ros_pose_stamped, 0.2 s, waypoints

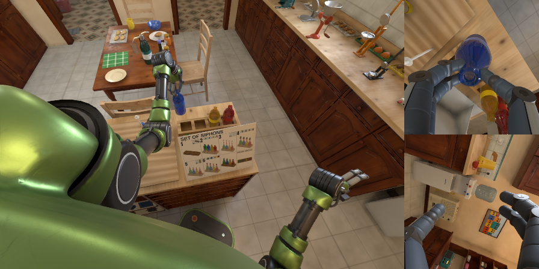R 514 -435 300, 64 -73 -24, 42 7 90, 80, tips 0 -49 146, 12 48 147, -12 48 147. L 659 479 285, -6 1 -100, 99 -14 -6, 19, tips 0 18 145, 12 -18 147, -12 -17 146. Base. Camera 97 33 934, 47 24 -85, 45 -89 0
right_pose: {position: {x: 0.5145, y: -0.4353, z: 0.2999}, orientation: {x: 0.673, y: 0.410, z: 0.108, w: 0.606}}
right_gripper: {position: 0.0796}
right_thumb: {thumb_x: 0.0000, thumb_y: -0.0487, thumb_z: 0.1458}
right_index: {index_x: 0.0115, index_y: 0.0480, index_z: 0.1470}
right_middle: {middle_x: -0.0115, middle_y: 0.0480, middle_z: 0.1469}
left_pose: {position: {x: 0.6593, y: 0.4795, z: 0.2851}, orientation: {x: -0.755, y: -0.655, z: 0.020, w: 0.024}}
left_gripper: {position: 0.0186}
left_thumb: {thumb_x: 0.0000, thumb_y: 0.0182, thumb_z: 0.1446}
left_index: {index_x: 0.0115, index_y: -0.0177, index_z: 0.1465}
left_middle: {middle_x: -0.0115, middle_y: -0.0174, middle_z: 0.1464}
base: {forward: 0.0000, left: 0.0000, turn_left: 0.000}

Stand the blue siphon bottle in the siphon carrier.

right_pose: {position: {x: 0.5141, y: -0.4357, z: 0.2999}, orientation: {x: 0.673, y: 0.410, z: 0.108, w: 0.607}}
right_gripper: {position: 0.0797}
right_thumb: {thumb_x: 0.0000, thumb_y: -0.0481, thumb_z: 0.1457}
right_index: {index_x: 0.0115, index_y: 0.0489, index_z: 0.1468}
right_middle: {middle_x: -0.0115, middle_y: 0.0489, middle_z: 0.1468}
left_pose: {position: {x: 0.6621, y: 0.4067, z: 0.2914}, orientation: {x: -0.761, y: -0.648, z: 0.020, w: 0.024}}
left_gripper: {position: 0.0039}
left_thumb: {thumb_x: 0.0000, thumb_y: -0.0058, thumb_z: 0.1337}
left_index: {index_x: 0.0115, index_y: 0.0031, index_z: 0.1377}
left_middle: {middle_x: -0.0115, middle_y: 0.0014, middle_z: 0.1384}
